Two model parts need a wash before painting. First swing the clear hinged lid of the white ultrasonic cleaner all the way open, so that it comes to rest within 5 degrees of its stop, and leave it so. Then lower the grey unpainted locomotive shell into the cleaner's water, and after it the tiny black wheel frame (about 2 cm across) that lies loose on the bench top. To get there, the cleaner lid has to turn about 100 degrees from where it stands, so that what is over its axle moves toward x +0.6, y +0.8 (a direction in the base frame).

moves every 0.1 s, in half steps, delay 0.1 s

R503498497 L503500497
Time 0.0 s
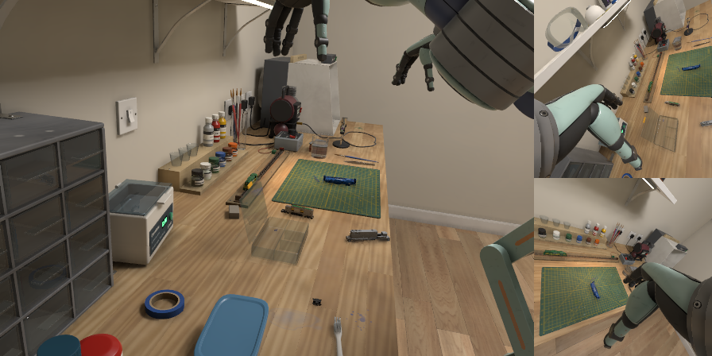C520 R603528530500600501449499586096t515488623i521606624m504606625r487607622e693488537 L517509429501600501551500414096t515512623i521394624m504394625r487393622e556502340

Lt507496501i500497499m500499500
R501498497 Lt537474501i501491496m500491499r500496499
Lt557443487i503475486m500478495r499487495
Lt549419467i505470479m500462483r497472485
Lt509413453i504473478m500465479r496470480
Lt485440464r496480484
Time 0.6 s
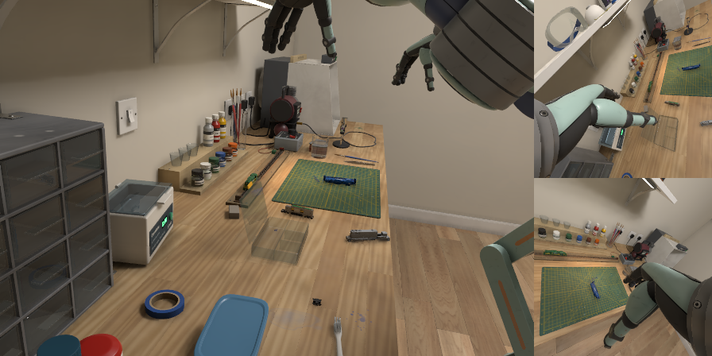C520 R603528531500600501449500586096t515488623i521606624m504606625r487607622e693488537 L517509429501600500551500414073t575459611i524372613m504369619r486378616e556502340

Lm501491491r498490491
Lt488491496i501495494r499495495
Lt492496499i501496496
L498510501500494500500
L493524505500486500500i501497496
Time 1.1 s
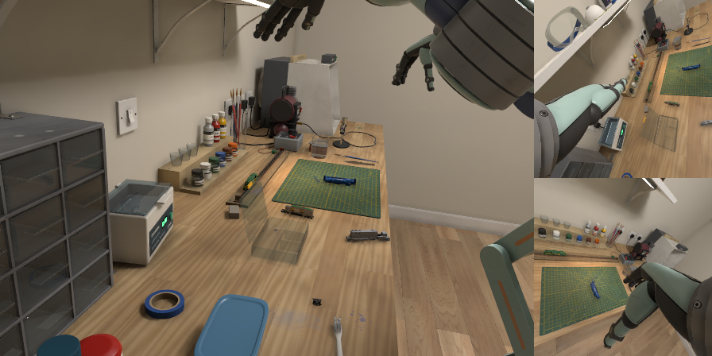C520 R603528530500600501449500586096t515488623i521606624m504606625r487607622e693488537 L517509429501600500551500414030t558398576i526359600m505347602r482355598e556502340

L488544512500478500500t500499499i500497496
L485558515501470502500i500499499
L482566519501466502500
L480570519501462502500
L481570521501462502500i500499499
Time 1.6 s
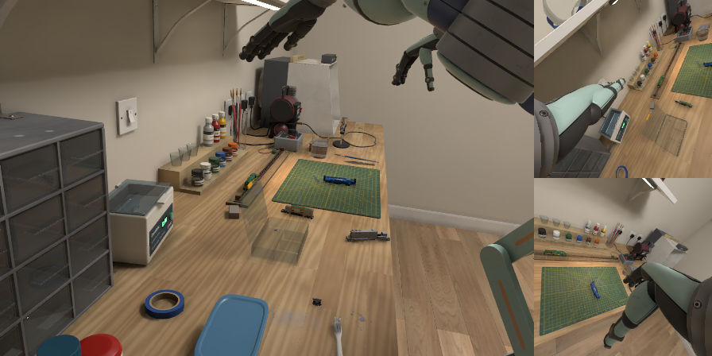C520 R603528530500600501449500586096t515488623i521606624m504606625r487607622e693488537 L513521433501600500568500427030t556396575i527356596m505347602r482355597e557501339

L481572521500462500500
L479572522500462500500
L479572522501462502500
L480570519501462502500
L480570519501462502500
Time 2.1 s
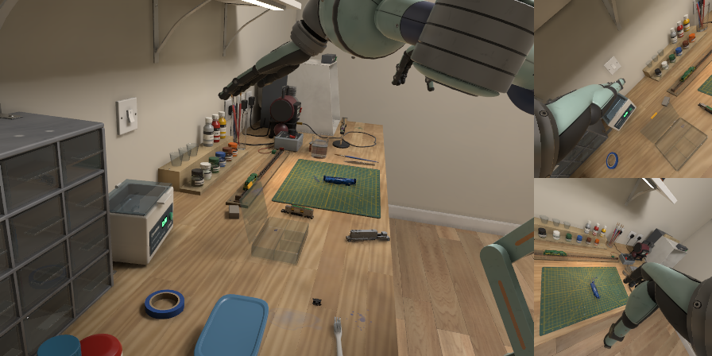C520 R603528530500600501449500586096t515488623i521606624m504606625r487607622e693488537 L507540440501600500589499455030t556396575i527355595m505347602r482355597e552502345

L478570520500462500500
L478570520500462500500
L474572520500462500500
L468572518501464502500
L461570515501468502500
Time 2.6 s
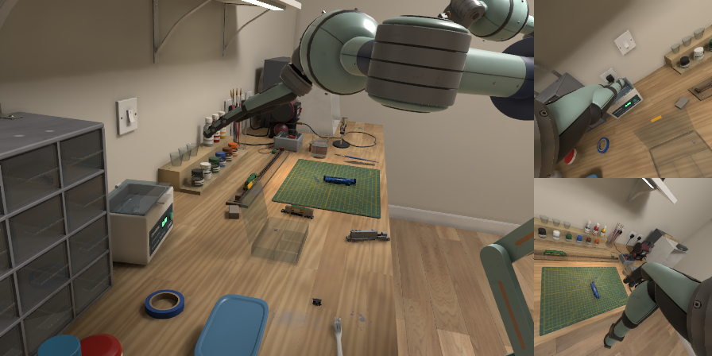C520 R603528531500600501449500586096t515488623i521606624m504606625r487607622e693488537 L501559446501600500599499488030t556396575i527355595m505347602r482355597e543509357

L456560508499474503500
L456548504499480503500
L461536501500484500500
L474522500
L488510498501496502500
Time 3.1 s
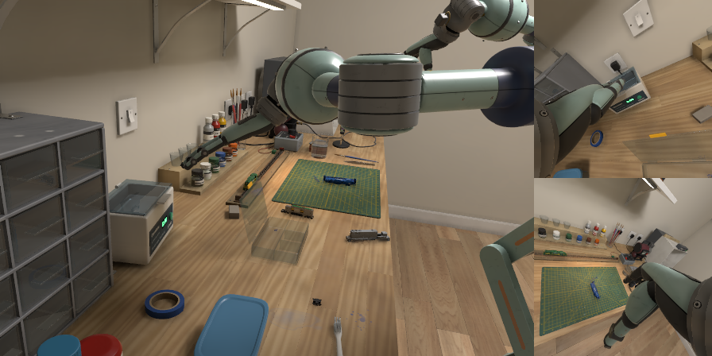C520 R603528531500600501449500586096t515488623i521606624m504606625r487607622e693488537 L490574449500600500599500511030t556396575i527355595m505347602r482355597e538518368

hold
hold
hold
hold
hold
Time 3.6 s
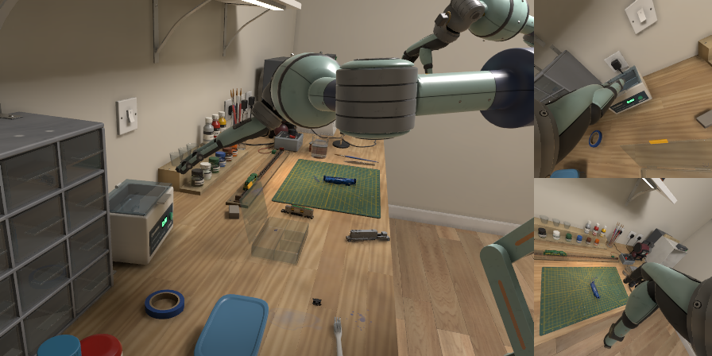C520 R603528530500600501449500586096t515488623i521606624m504606625r487607622e693488537 L488575449500600500599500513030t556396575i527355595m505347602r482355597e538519369

hold
L502496495
hold
L502496495
hold
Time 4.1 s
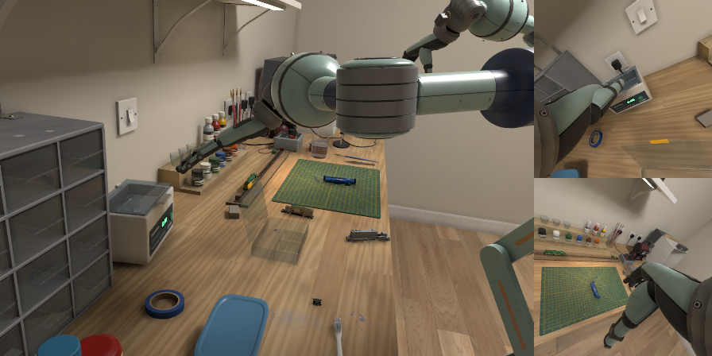C520 R603528531500600501449500586096t515488623i521606624m504606625r487607622e693488537 L489575449500600500599500513030t556396575i527355595m505347602r482355597e538519369

hold
L502502499
L504522498
L504546500
L504566500
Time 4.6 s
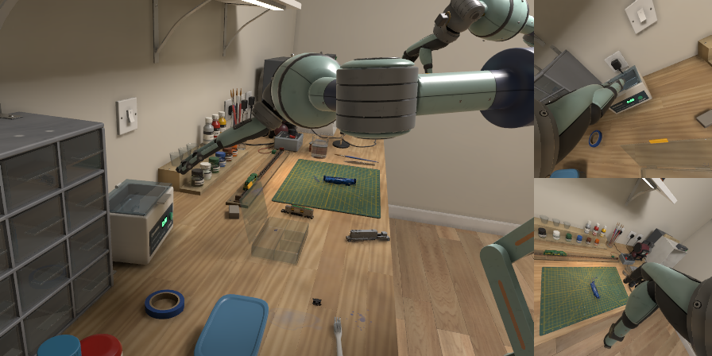C520 R603528530500600501449500586096t515488623i521606624m504606625r487607622e693488537 L489576449500600500599500513030t556396575i527355595m505347602r482355597e538519369

L503574501502500499500
L500566500e491530536
L493550499
L485528500
R503498497 L478520499
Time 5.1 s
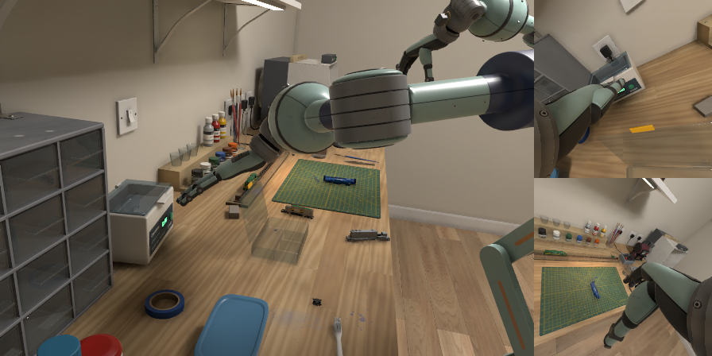C520 R603528531500600501449500586096t515488623i521606624m504606625r487607622e693488537 L488593450500600500599500513030t556396575i527355595m505347602r482355597e537524372

L471508499
L474500500
L485480500
L491460499
L482442499i500501501
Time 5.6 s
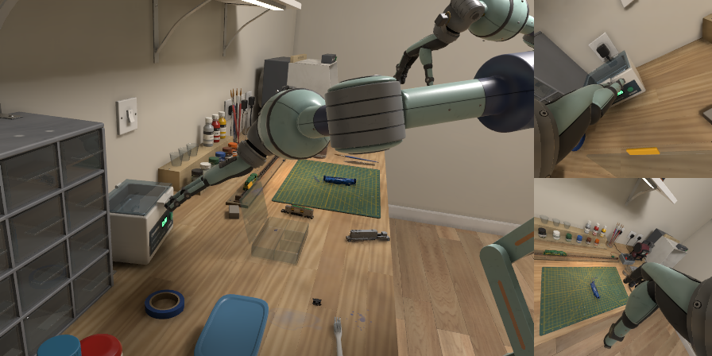C520 R603528531500600501449500586096t515488623i521606624m504606625r487607622e694488537 L482595450501600500599499513030t556396575i527355596m505347602r482355597e537525374

L470436500i500500499m500500501
L452428501i500500499
L444426502i500501500
L438426502498500501500m499500500
L434434502i500501502m500499499
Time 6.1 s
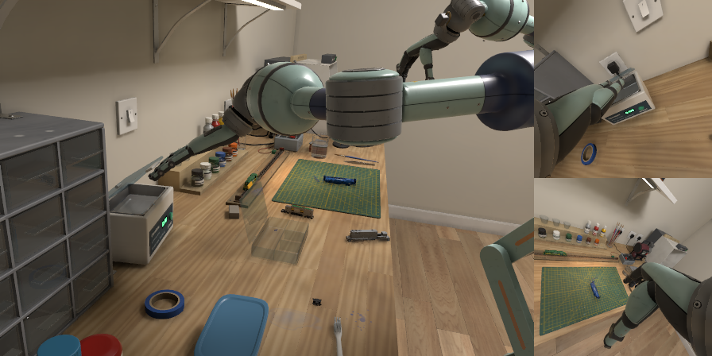C520 R603528530500600501449500586096t515488623i521606624m504606625r487607622e694488537 L473578451500600501599499513030t556396575i527356596m505347603r482355597e536523376

L429448502i500499500
L425460502
L435478501m500499498
L449488502
L465496500
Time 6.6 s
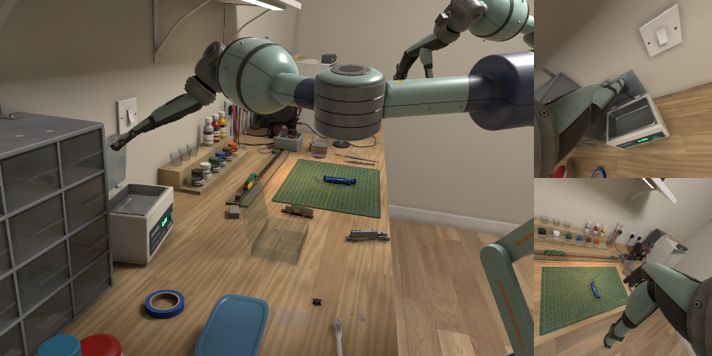C520 R603528530500600501449500586096t515488623i521606624m504606625r487607622e694488537 L455566453501600500599499512030t556396575i527356597m504346602r482355597e533524388

L478498499m500499498
L490498496m500498497
L503498497
L522496495m500497496
L545492494m500497496
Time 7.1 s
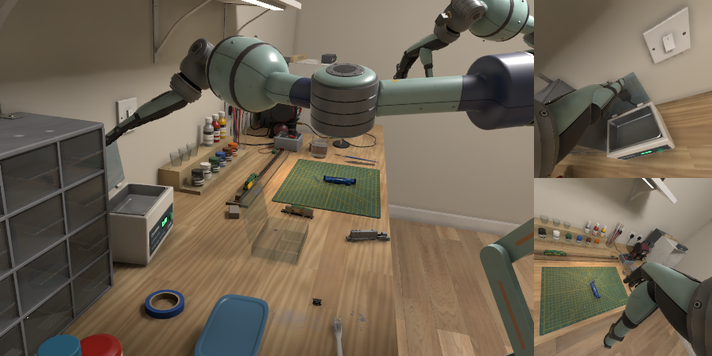C520 R603528530500600501449500586096t515488623i521606624m504606625r487607622e694488537 L449565453500600500599500512028t556396575i527356597m504349606r482355597e533524393

L569486493
L587484489
L591482489e506490467
L587484491e504490479
L571488494e502496490
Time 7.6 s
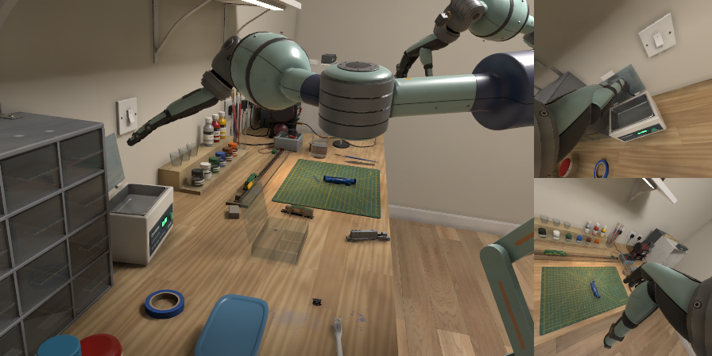C520 R603528530500600501449500586096t515488623i521606624m504606625r487607622e694488537 L466562452499600500599501512028t556396575i527356597m504349606r482355597e535521380

L550492494
L526494495
hold
hold
hold
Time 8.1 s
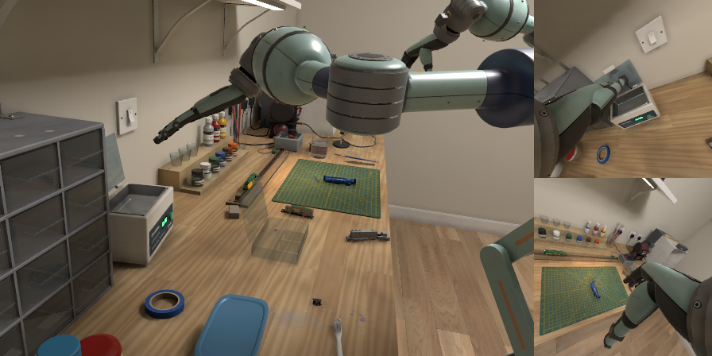C520 R603528530500600501449500586096t515488623i521606624m504606625r487607622e694488537 L477560451500600500599500513028t556396575i527356597m504349606r482355597e536519374

Lt503502501i500502502m500500499
Lt518518511i496510510m499520514r500509508
Lt521547529i492521519m499570517r502548523
Lt500575543i491529521m501598484r506591504
Lt457589539i493528517m503577454r507588464
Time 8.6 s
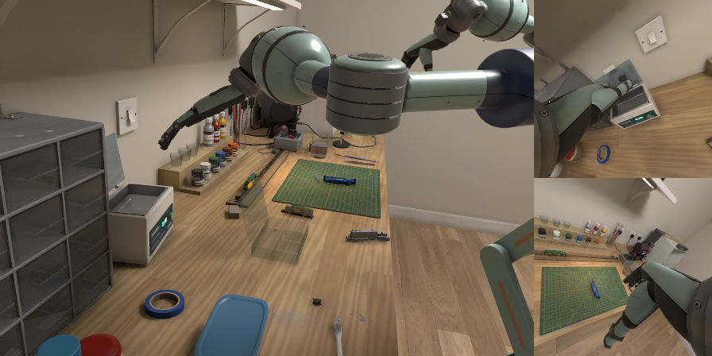C520 R603528530500600501449500586096t515488623i521606624m504606625r487607622e694488537 L477560451500600500599500513027t573415587i522366607m503379624r483372610e536519374

Lt442571520m502534457r505551448
Lt459539505
Lt483518497m500502493
Lt491507498m500500495r500500496
hold
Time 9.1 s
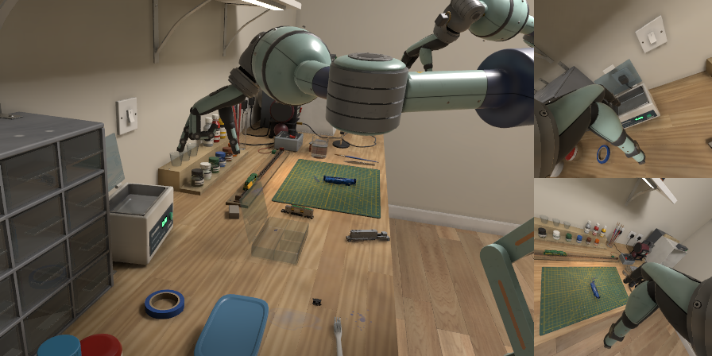C520 R603528530500600501449500586096t515488623i521606624m504606625r487607622e694488537 L477560451500600500599500513068t521509624i516394624m506457578r490460568e536519374

hold
hold
hold
hold
hold
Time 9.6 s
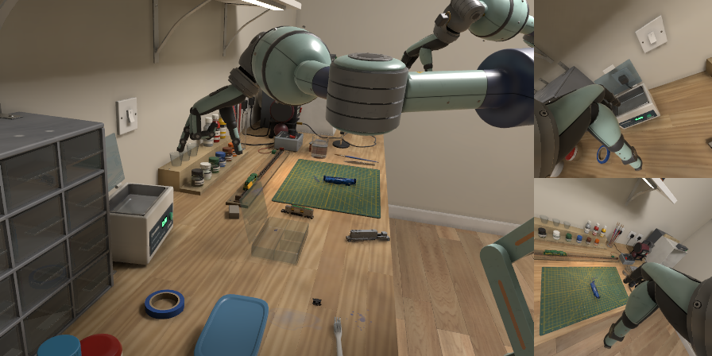C520 R603528530500600501449500586096t515488623i521606624m504606625r487607622e694488537 L477560451500600500599500513072t515512623i516394624m506456574r490459566e536519374

hold
L518502501502508499500t500493502i499508502
L535504507502518499500t500489502i499512502
L554508510500526500500t500487501i500513501
L566510513500532500500t500489500i500511500
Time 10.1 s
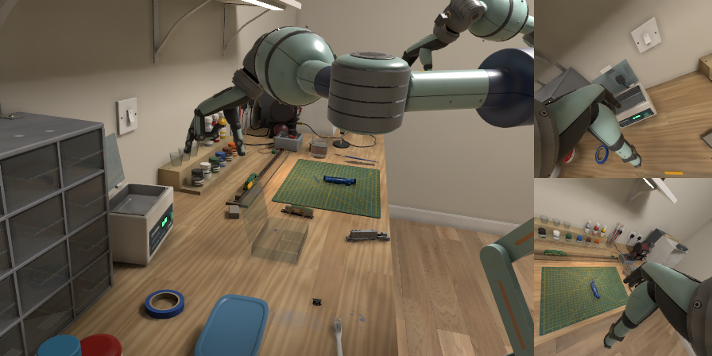C520 R603529531500600501449500586096t515488623i521606624m504606625r487607622e694488537 L480561452500600500600500507062t515507624i515402625m506456574r490459566e537518372

L573512514500536500500t500491500i500510500
L576512515500538500500t500491500i500510500
L577512517502538499500t500490500i500511500
L576512515501536497500t500490500i500511500
L576512515499536498500t500491500i500505500
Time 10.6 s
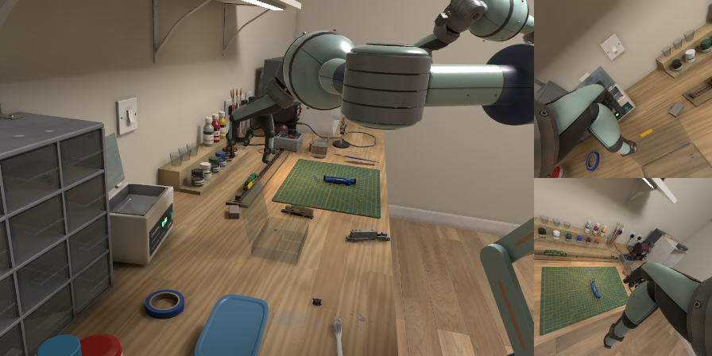C520 R603528530500600501449500586096t515488623i521606624m504606625r487607622e694488537 L498564456500600500597500475037t515490625i515420625m506456574r490459566e539515365

L574510516500536500500t500491500i500505500
L574510516500538500500t500499499i500506499
L574510516502538499500t501488497i502518496m500500498r500500498
L574512516501536497500t500499500i500501500m501500500r500501500
L573512514499536498500t500495500i500503500m501500500
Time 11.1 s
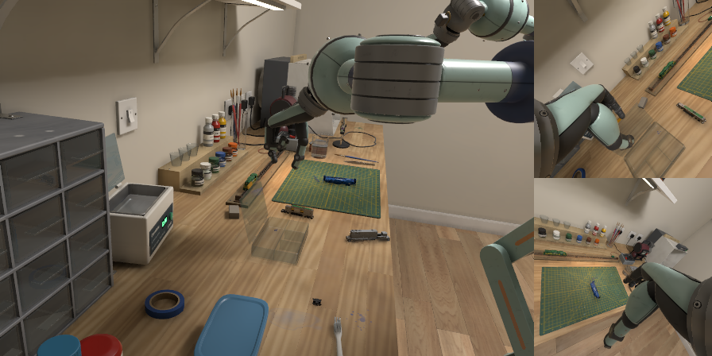C520 R603528530500600501449500586096t515488623i521606624m504606625r487607622e694488537 L518568461500600500583500444019t515479624i516433624m506457574r490459566e541513361

L576512515500538500500t500503501i499492502m500500501r500500501
L576512515502538499500
L575516514502536499500
L575522514500536500500t500501500
L578530510500536500500
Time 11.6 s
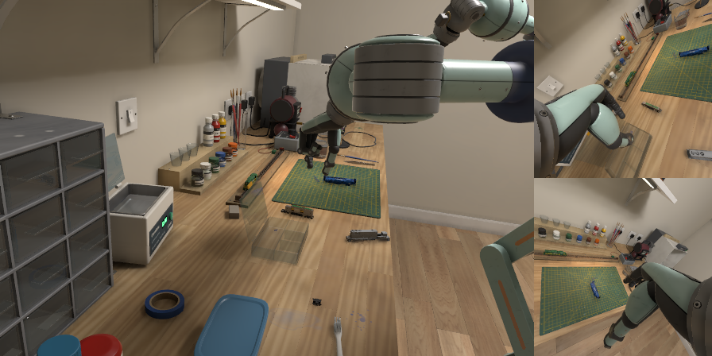C520 R603528530500600501449500586096t515488623i521606624m504606625r487607622e694488537 L537571466500600500560500420020t515478624i515429626m506457574r490460566e541513361

L579538508499536498500
L574548501499534498500
L570556496502530499500
L566560492502526499500
L561562489500524500500
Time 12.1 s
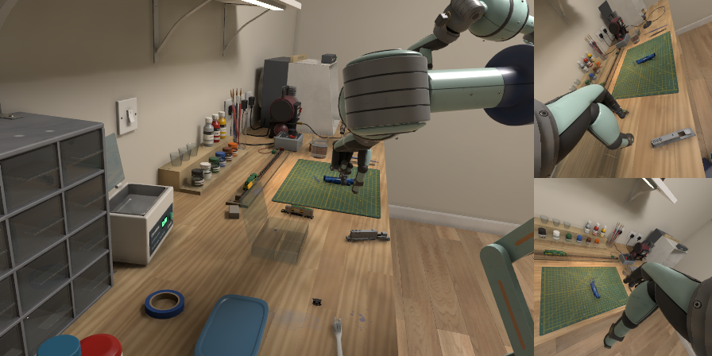C520 R603528531500600501449500586096t515488623i521606624m504606625r487607622e694488537 L556582468500600500533500405020t515478624i515429626m506457574r490460566e540518365

L548550490500520500500
L534536492500514500500
L519520494
hold
hold
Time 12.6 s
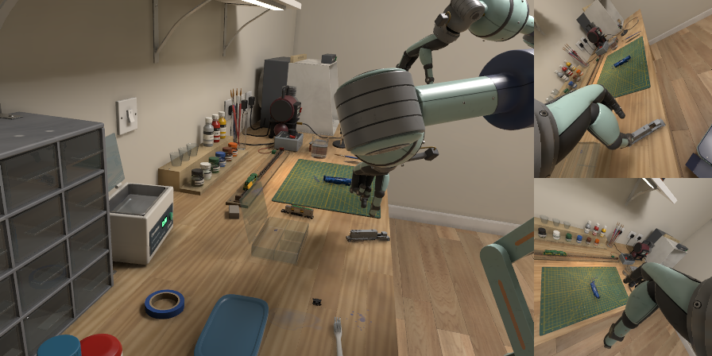C520 R603528531500600501449500586096t515488623i521606624m504606625r487607622e694488537 L567594467500600500518500402020t515478624i515429626m506457574r490460566e539524367

hold
L506520499502502499500e495520524
L513544501e494532531
L513554501500504500500
L511552500
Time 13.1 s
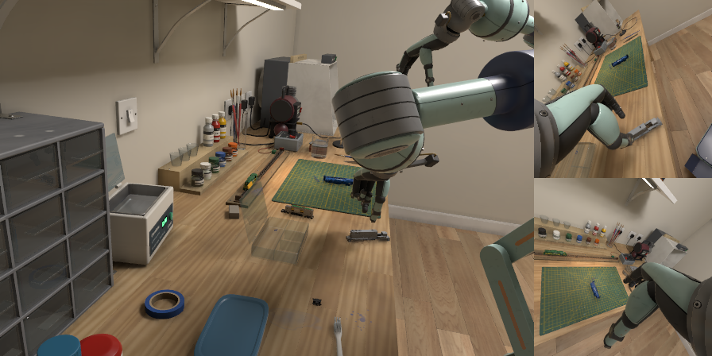C520 R603529530500600501449500586096t515488623i521606624m504606625r487607622e694488537 L568599467500600500517500401020t515478624i515429626m506457574r490460566e539526369

L507546497
L503536497
L503522497
hold
hold
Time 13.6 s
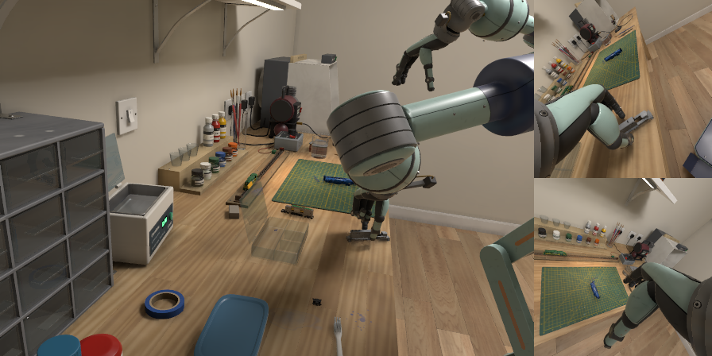C520 R603528530500600501449500586096t515488623i521606624m504606625r487607622e694488537 L570609467500600500516500401020t515478624i515429626m506457574r490460566e539531371

L501498497
Lt500499500i500502500
Lt500495500i500506500
hold
Li500506500
Lt500497500i500506500
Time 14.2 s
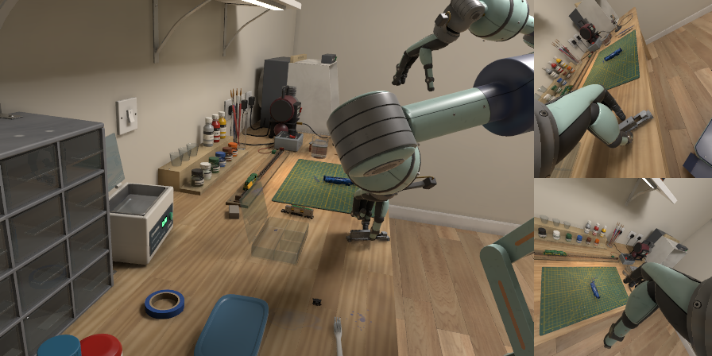C520 R603528530500600501449500586096t515488623i521606624m504606625r487607622e694488537 L570609467500600500516500401013t515474624i515434626m506457574r490460566e539531371

Lt499497500i500506500
Lt499496500i500506500
Lt500496500i501506500
Lt500496500i501506500
Lt500496500i501507499
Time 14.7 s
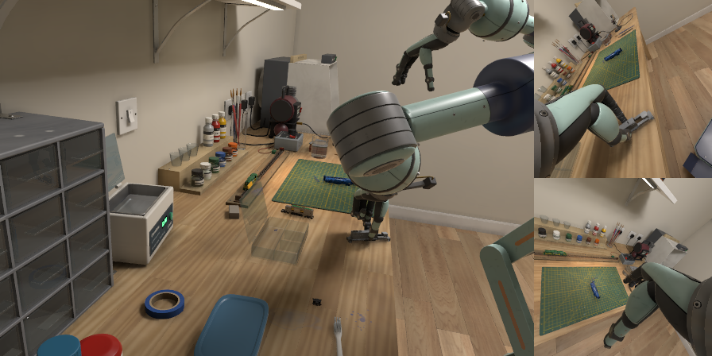C520 R603528530500600501449500586096t515488623i521606624m504606625r487607622e694488537 L569609467500600500516500401004t515469624i516443626m506457574r490460566e539531371

Lt500499500i500503499
Lt501495499i501506498m500500499r500500499
L501496497t501492497i501507497m500500497r500500497
L501476497t501491498i502508498
L497452499i501508498m500500497r500500497
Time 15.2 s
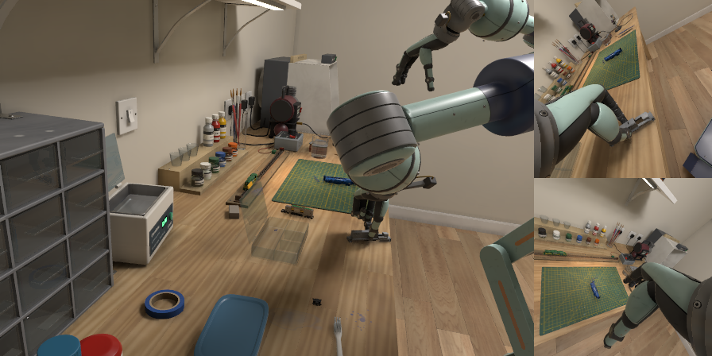C520 R603528530500600501449500586096t515488623i521606624m504606625r487607622e694488537 L569609467500600500516500401002t515468624i516445626m506457572r490460564e539531371

L484430503500494500500m500500497r500500497
L470416506503488501500i501509497m500500497r500500497
L454408509503482501500
L442408512501480502500t501493498m500500497r500499497
L430414510501478502500
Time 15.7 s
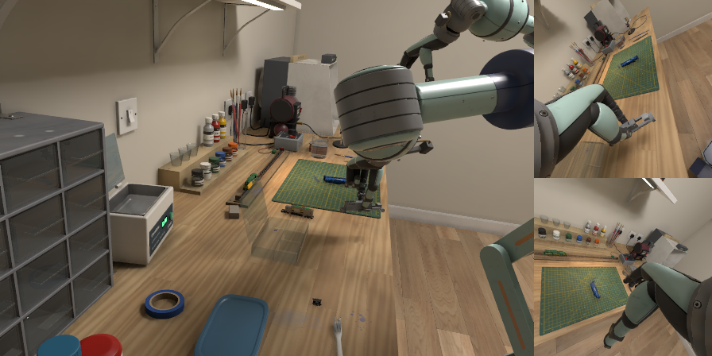C520 R603528530500600501449500586096t515488623i521606624m504606625r487607622e694488537 L562589469500600501525501403002t515468625i516445626m506457568r490460560e539523368

L421420503501476502500
L408434493501474502500m500499498r500499499
L402450483501472502500
L394468476503472501500
L392482470503472501500
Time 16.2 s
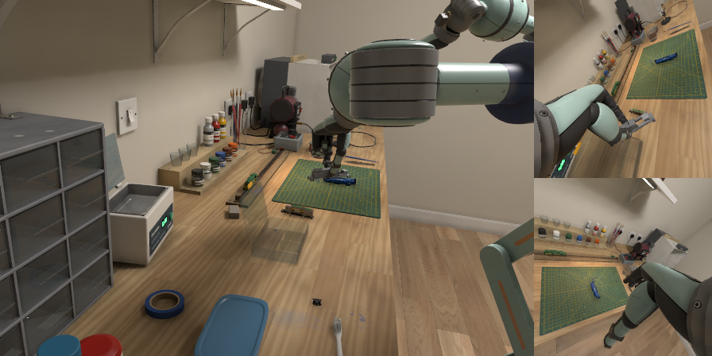C520 R603528530500600501449500586096t515488623i521606624m504606625r487607622e694488537 L539571469499600501546502411002t515468625i516446626m506455565r490458557e540514362

L390490466501474502500
L391494464502474504500
L391496464502474504500
L391498464502472504500
L391496464501474502500
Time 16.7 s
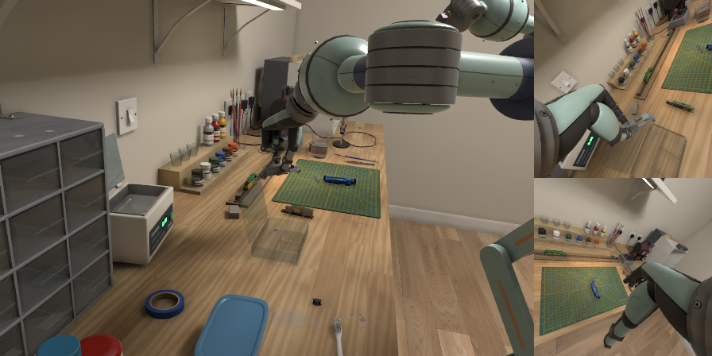C520 R603528530500600501449500586096t515488623i521606624m504606625r487607622e694488537 L510569461497600502566504425002t515468625i516446626m506455565r490458557e543510357

L390496462501474502500
L391496464502474504500
L394496465502474504500
L394496465502474504500
L394496465502474504500
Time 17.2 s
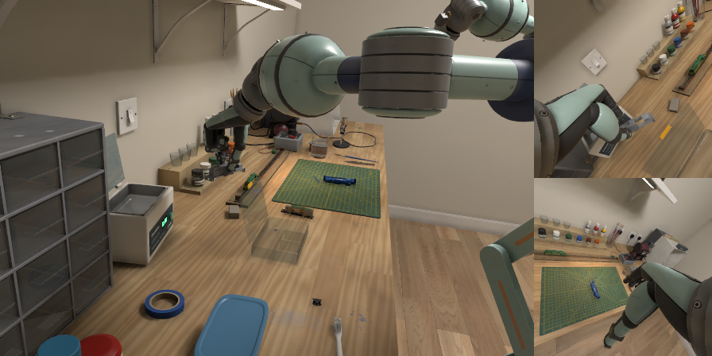C520 R603528530500600501449500586096t515488623i521606624m504606625r487607622e694488537 L482569452496600503582505443002t515468625i516446626m506455565r490458557e542511359

L394498465501474502500
L397500468501474502500
L404506473502476504500e471538575
L409514480502480504500
L415520490502484504500
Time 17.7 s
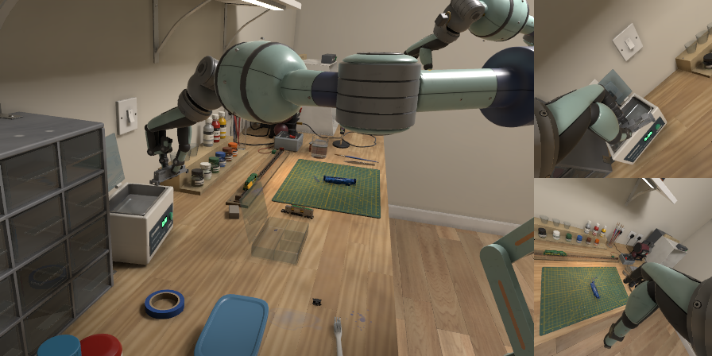C520 R603528530500600501449500586096t515488623i521606624m504606625r487607622e694488537 L454570444495600503592506462002t515468625i516446626m506455565r490458557e538518368

L427532496499488503500
L444530500499490503500
L460524502
L480514500499496503500
hold
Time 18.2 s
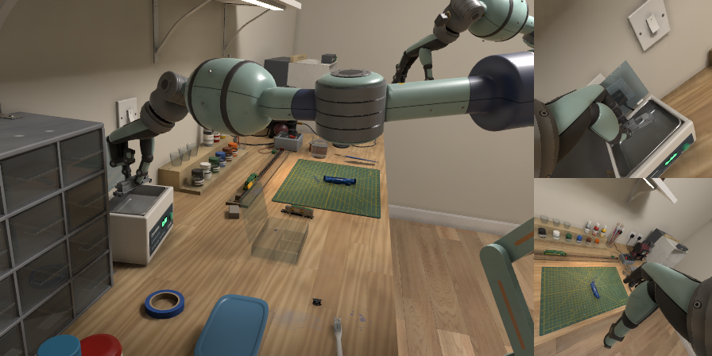C520 R603529531500600501449500586096t515488623i521606624m504606625r487607622e694488537 L438577444494600502595506471002t515468625i516446626m506455565r490458557e534525385

hold
L505496496501500502500
Lt502492498i501507498
hold
L506502498
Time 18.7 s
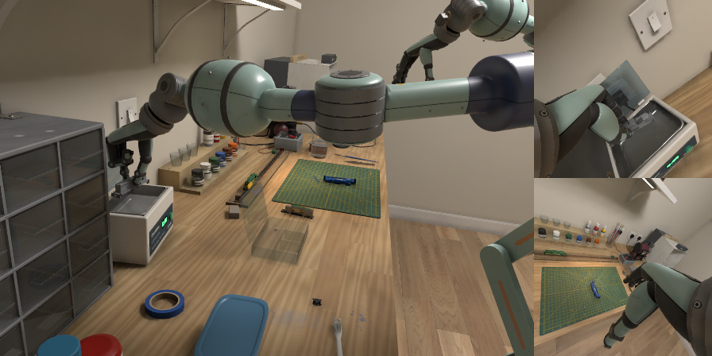C520 R603528530500600501449500586096t515488623i521606624m504606625r487607622e694488537 L437577444493600502596507471002t515468625i516445626m506455565r490458557e534525386

L506518499
L508538499
L509552501
L509556501
L509552501
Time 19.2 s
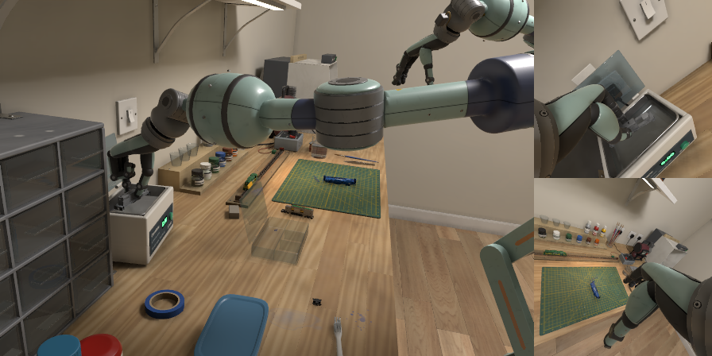C520 R603528530500600501449500586096t515488623i521606624m504606625r487607622e694488537 L438585445493600502596507471002t515468625i516445626m506455564r490458557e534528387

L508542499
L508534499
L507526497t500491498i501510497
L505514496
hold
